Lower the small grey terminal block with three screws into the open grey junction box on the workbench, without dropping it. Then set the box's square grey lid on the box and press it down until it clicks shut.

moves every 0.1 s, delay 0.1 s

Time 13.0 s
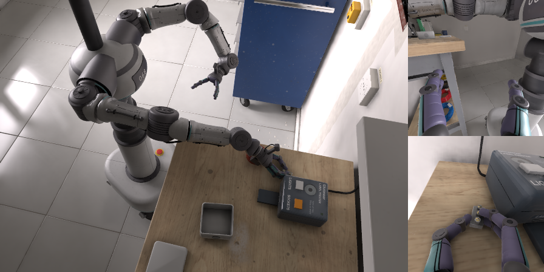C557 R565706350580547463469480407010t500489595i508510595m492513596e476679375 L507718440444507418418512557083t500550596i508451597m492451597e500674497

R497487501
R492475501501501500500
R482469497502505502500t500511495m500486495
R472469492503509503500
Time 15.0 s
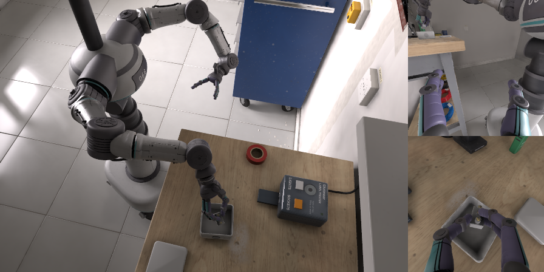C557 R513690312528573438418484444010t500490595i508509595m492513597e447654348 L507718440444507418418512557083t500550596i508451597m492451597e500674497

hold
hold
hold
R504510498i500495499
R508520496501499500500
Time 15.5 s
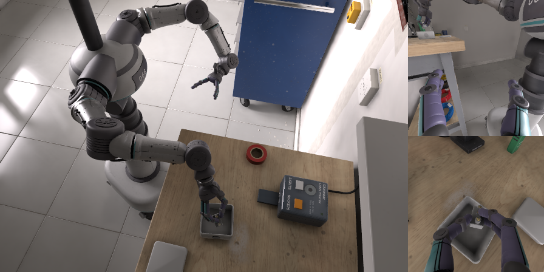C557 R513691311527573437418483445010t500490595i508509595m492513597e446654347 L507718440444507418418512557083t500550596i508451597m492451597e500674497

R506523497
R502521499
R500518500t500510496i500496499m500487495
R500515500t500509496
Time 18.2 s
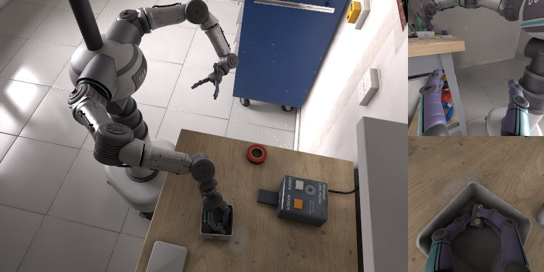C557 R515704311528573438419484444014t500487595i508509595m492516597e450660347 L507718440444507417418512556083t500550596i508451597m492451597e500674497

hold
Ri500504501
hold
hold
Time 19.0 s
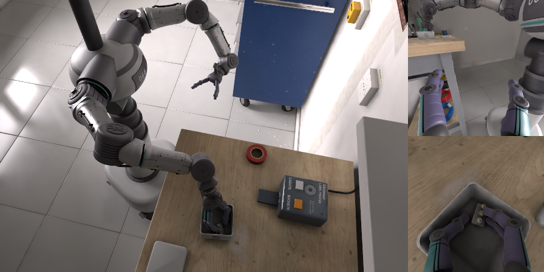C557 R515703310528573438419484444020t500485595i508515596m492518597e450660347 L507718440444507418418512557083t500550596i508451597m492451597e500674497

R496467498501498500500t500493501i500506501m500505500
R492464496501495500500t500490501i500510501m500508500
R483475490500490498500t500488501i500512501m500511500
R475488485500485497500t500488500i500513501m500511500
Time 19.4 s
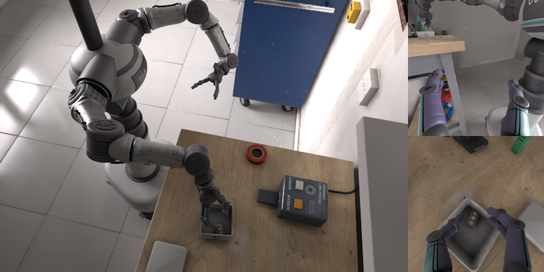C557 R513690309532573440422485440034t500477596i508521597m492524597e446655347 L507718440444507417418512557083t500550596i508451597m492451597e500674497

R471498484501483497500t500488500i500513500m500512500
R471502484501483496500t500488499i500512499m500512499
R471503484500483496500t500488499i500512499m500512499
R471504484500483497500t500488500i500512500m500512500
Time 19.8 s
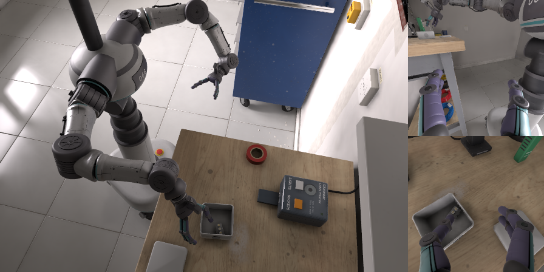C557 R501689302550571450438489422063t500463596i508536597m492538597e428660339 L507718440444507417418512557083t500550596i508451597m492451597e500674497

R472504485500483497500t500489500i500511500m500510500
R474503485500484497500
R476503486500485497500
R477503487500487497500
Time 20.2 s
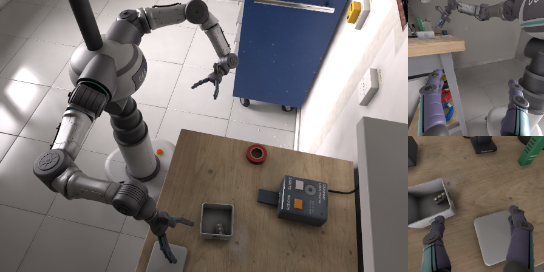C557 R489691296563569464458492410083t500450596i508549597m492549597e414672336 L507718440444507417418512557083t500550596i508451597m492451597e500674497

R480503489500488498500
R483502490500489499500
R485501491500491499500
R487501493500493499500
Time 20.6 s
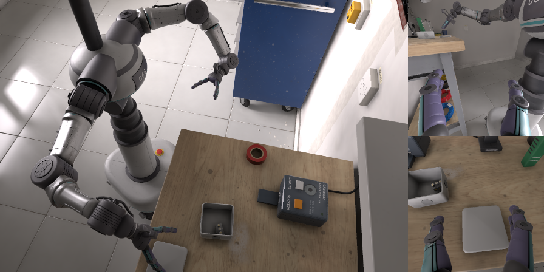C557 R481692292571567476474493404083t500450596i508549597m492550597e410679336 L507718440444507418418512557083t500550596i508451597m492451597e500674497

R490501495500494499500
R493501496500495499500
R496500498
hold
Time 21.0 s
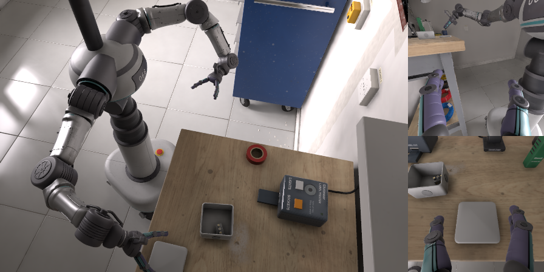C557 R477692290573565482482494402083t500450596i508549597m492550597e409681336 L507718440444507418418512557083t500550596i508451597m492451597e500674497

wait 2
Rt500498499i500502499m500502499
Rt500492496i500509496m500509496
Rt500484489i500517489m500517489
Rt500481485i500520485m500520485
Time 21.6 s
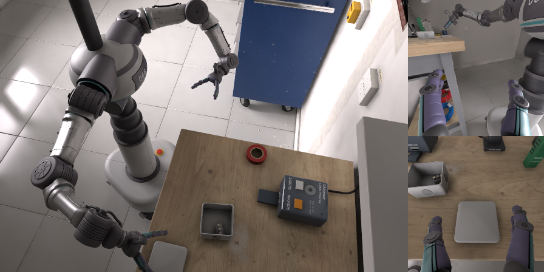C557 R477692290573566482482494402083t500445594i508555595m492555594e409681336 L507718440444507418418512557083t500550596i508451597m492451597e500674497

Rt500485487i500516487m500515487
Rt500491491
hold
hold
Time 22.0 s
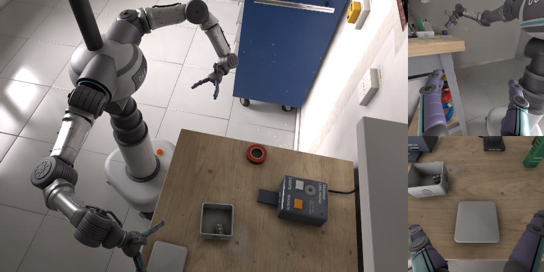C557 R477692290573566482482494402083t500428579i508572581m492572581e409681336 L507718440444507418418512557083t500550596i508451597m492451597e500674497

R500501500
R502505499t500503503i500497502m500497503
R503510499t500507506i500494505m500493506
R504513499500501500500t500510509i500491507m500490508
R505514499t500507506i500493505m500492506
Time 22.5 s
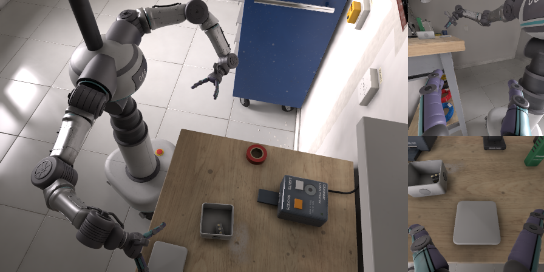C557 R478695290573566482482494402083t500431583i508568585m492569584e409681336 L507718440444507417418512557083t500550596i508451597m492451597e500674497

R504513499t500502501i500496502m500496502
R503513499i500499499m500499499
R502514500t500503502i500498500m500498500
R501514500t500503502i500512490m500512490
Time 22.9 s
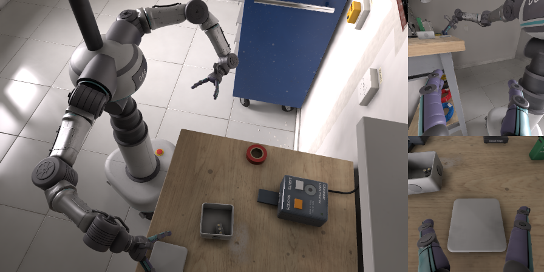C557 R480700289573566482481494402083t500439589i508559592m492559592e409681336 L507718440444507418418512557083t500550596i508451597m492451597e500674497

R500512500t500506503i500510491m500510491
R500509500i500506495m500506495
R500505500i500496501m500496501
Ri500492505m500492505
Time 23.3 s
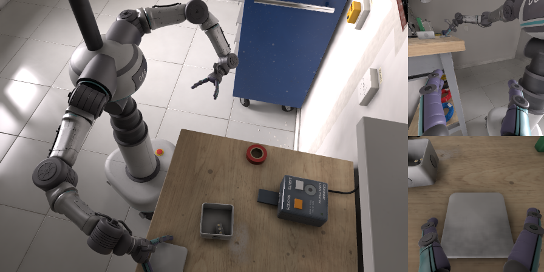C557 R480706289573566482481494402083t500444592i508566587m492566587e409682336 L507718440444507418418512557083t500550596i508451597m492451597e500674497

Ri500490506m500490506
Rt500505503i500498501m500498501
Rt500499500i500500501m500500501
Ri500498502m500498502
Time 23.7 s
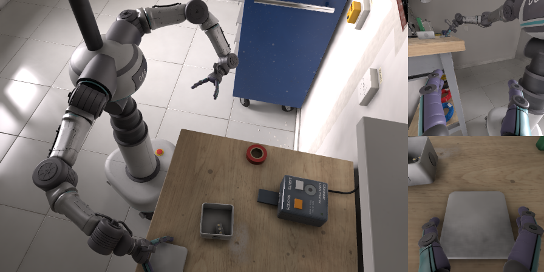C557 R480706289573566482481494402083t500446593i508557592m492557592e409682336 L507718440444507418418512557083t500550596i508451597m492451597e500674497

Rt500501501i500493504m500493504
Rt500506503i500490505m500490505
Rt500510503i500489504m500489504
Rt500510502i500489502m500489502
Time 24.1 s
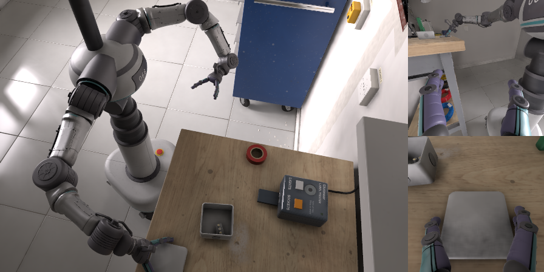C557 R480706289573566482481494402083t500447594i508553595m492553595e409682336 L507718440444507418418512557083t500550596i508451597m492451597e500674497

Rt500505500i500490500m500494501
Rt500494498i500490500m500498501
Rt500498501i500499501m500493503
Rt500504503i500499502m500491503
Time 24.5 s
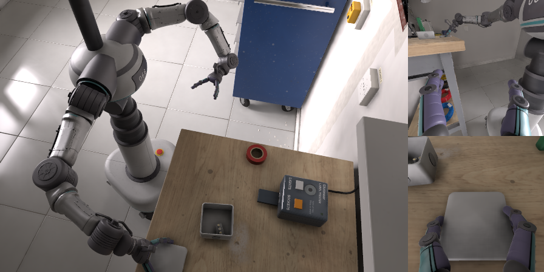C557 R480706289573566482481494402082t500451595i508540597m492549595e409682336 L507718440444507418418512557083t500550596i508451597m492451597e500674497

hold
Rt500510504i500495500m500490501
Ri500495500
Rm500489501
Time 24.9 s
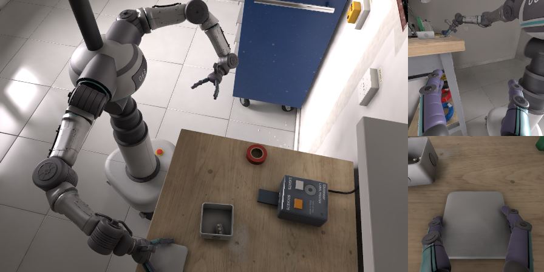C557 R480706289573566482481494402082t500449595i508538598m492547596e409682336 L507718440444507418418512557083t500550596i508451597m492451597e500674497

Rt500508503m500488502
R500494500
R500483500
R501473501
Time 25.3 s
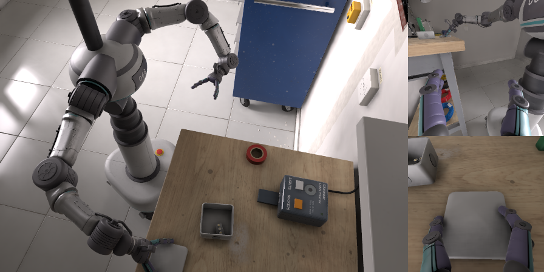C557 R480705289573566482481494402080t500450596i508535598m492547595e409682336 L507718440444507418418512557083t500550596i508451597m492451597e500674497

R502467501500499500500
R504467502500497500500
R508472504500495500500
R510480505500493500500
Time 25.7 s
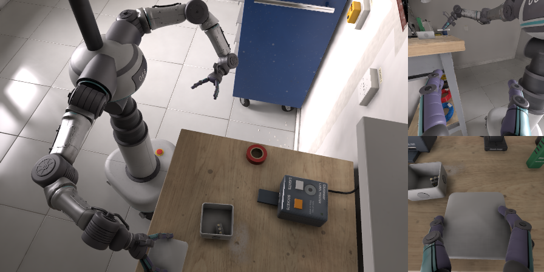C557 R481693289574566483483494402079t500450596i508535598m492547595e411676336 L507718440444507418418512557083t500550596i508451597m492451597e500674497

R511488504500493500500t500507502m500487503
R510493504500494500500
R508496504500495500500
R505498502500496500500
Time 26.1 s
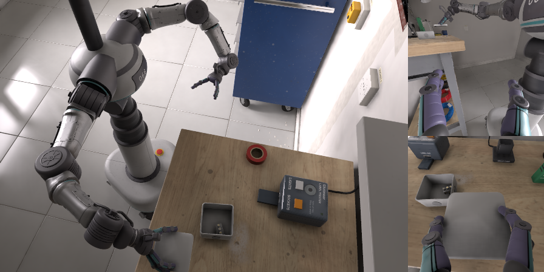C557 R485687291575566490493494400079t500450596i508535598m492546595e417669336 L507718440444507418418512557083t500550596i508451597m492451597e500674497

R503499501
hold
hold
hold
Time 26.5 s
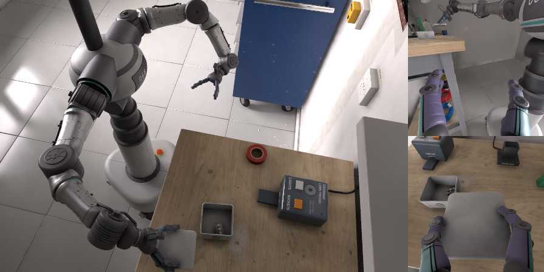C557 R487686292575566493496494400079t500450595i508535598m492546596e419667336 L507718440444507417418512557083t500550596i508451597m492451597e500674497

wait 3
R509501508
R519502516499500501500
R526502522
R529503525499500501500
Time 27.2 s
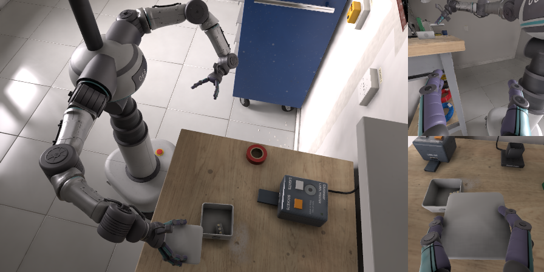C557 R493687296574566492496493400079t500450595i508535598m492546596e419667336 L507718440444507418418512557083t500550596i508451597m492451597e500674497

R530503526499500501500
R530502525499500501500
R527502523499500501500
R524503520499500501500
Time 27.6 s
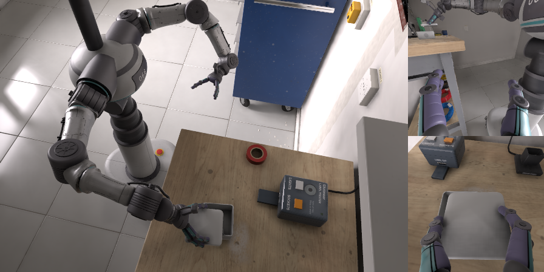C557 R506688307573567491496491400079t500450595i508535598m492546596e425663337 L507718440444507418418512557083t500550596i508451597m492451597e500674497

R519506516498499502500
R514509512498499502500
R508512507498500502500
R503512503499500502500
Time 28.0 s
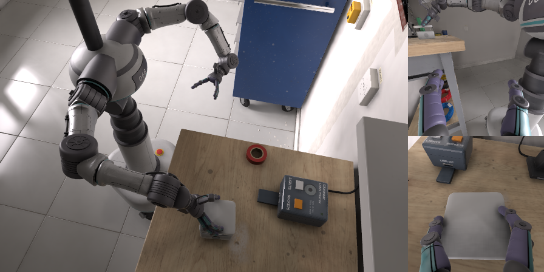C557 R513691313572569490497489401079t500450595i508535598m492546596e431660339 L507718440444507418418512557083t500550596i508451597m492451597e500674497

R501509501499500501500
R500507500
R498504499
R496501497
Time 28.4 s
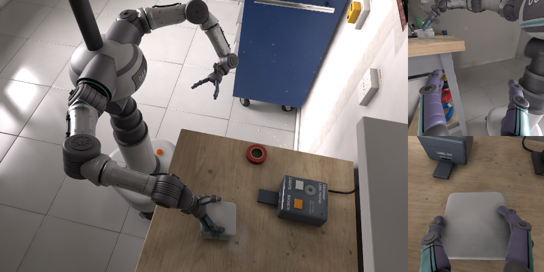C557 R514695313570570489497488401079t500450595i508535598m492546596e432661339 L507718440444507417418512557083t500550596i508451597m492451597e500674497

R496499497
R496500497
R497501498503500497500
R498503499505500494500
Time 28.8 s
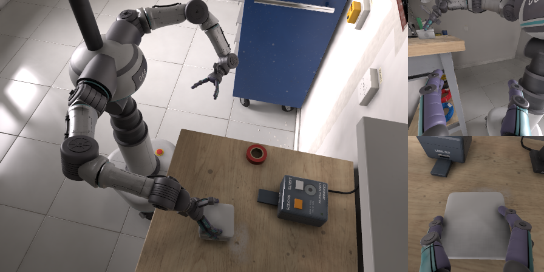C557 R512696312571570490497488401079t500449595i508535598m492546596e431662339 L507718440444507417418512557083t500550596i508451597m492451597e500674497

R499504499505500494500
R499504499504500495500
R499502500503500497500
R499501500t500506503m500487503
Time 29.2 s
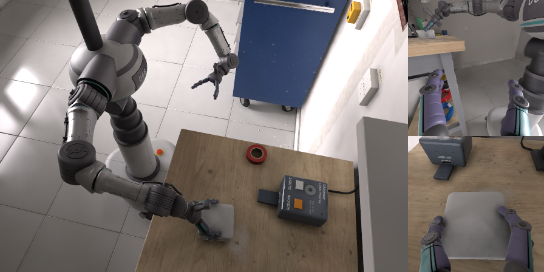C557 R512697312577564494496495400080t500449595i508535598m492546596e429665337 L507718440444507418418512557083t500550596i508451597m492451597e500674497

R500501500
hold
hold
R500504500
R500506500
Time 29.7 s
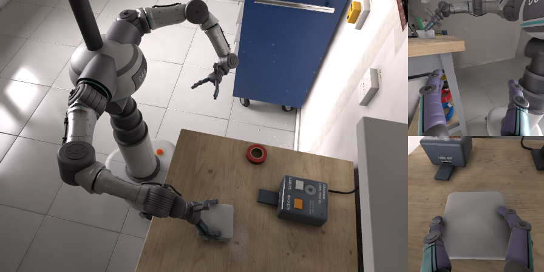C557 R512697312577564495496496400080t500448595i508534598m492546596e428665337 L507718440444507418418512557083t500550596i508451597m492451597e500674497

R500508500
R500509500
R500510500
R500510499t500510503m500489502
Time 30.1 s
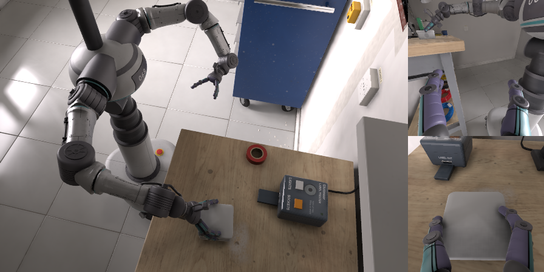C557 R512698312577563494496495400081t500448595i508535598m492547596e428666337 L507718440444507417418513556083t500550596i508451597m492451597e500674497

R500510499
R500511499
hold
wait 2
R499505499t500520505i500489501m500479503
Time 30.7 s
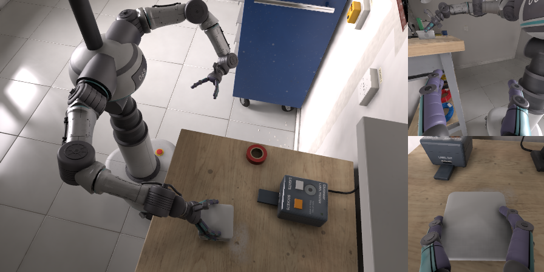C557 R512698312578563494496495400080t500450595i508536597m492547595e428666337 L507718440444507417418513556083t500550596i508451597m492451597e500674497

R499500499t500522505i500487501m500480503
R500499499t500507503i500496501m500494502
Rt500499500i500502500m500501500
Rt500498499i500505499m500501500
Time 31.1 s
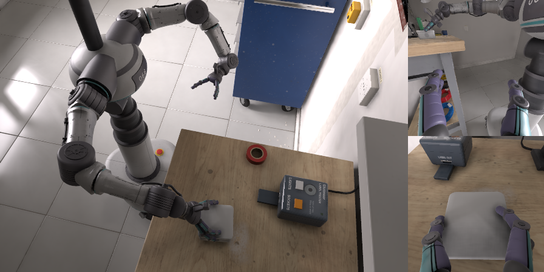C557 R512697312577564494496496400078t500451596i508532598m492548595e428666337 L507718440444507418418512557083t500550596i508451597m492451597e500674497

Rt500498499i500506499
Rt500498499m500500501
Rt500497498i500507499m500502500
Rt500494497i500514499m500505499
Rt500495497i500519496
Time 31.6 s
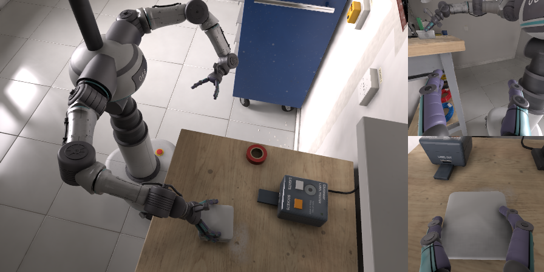C557 R512698312577564495496496400083t500448595i508537597m492551595e429666337 L507718440444507418418512557083t500550596i508451597m492451597e500674497

Rt500498499i500513497m500502500
Rt500501500i500505498m500499500
Rt500502501
Rt500502501m500499500
hold
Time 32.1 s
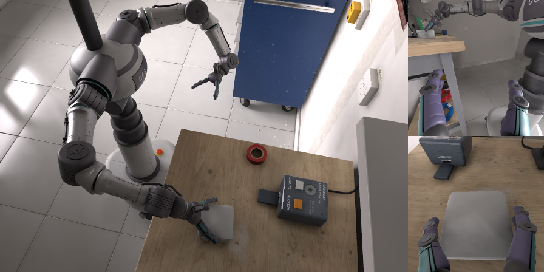C557 R512698312577564495496496400083t500445593i508553594m492553594e429666337 L507718440444507418418512557083t500550596i508451597m492451597e500674497

R500498500t500499499i500502499m500502499
R499491500t500496498i500504498m500504498
R499482501
R496474503t500498499
R492470507i500501499
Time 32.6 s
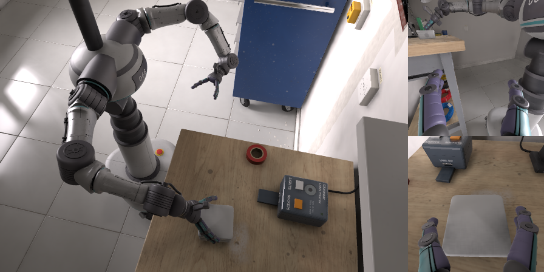C557 R512694312577564495496496400083t500443592i508556593m492556593e428664337 L507718440444507418418512557083t500550596i508451597m492451597e500674497

R484470514
R478473519
R477478520
R479482519e481516496
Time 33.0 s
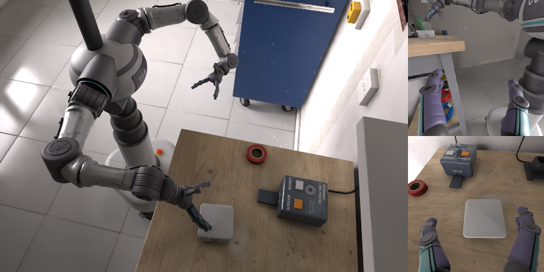C557 R506681317577564495496496400083t500442591i508557592m492557592e421662337 L507718440444507418418512557083t500550596i508451597m492451597e500674497

R481485517
R483487513
R487489511
R491492508
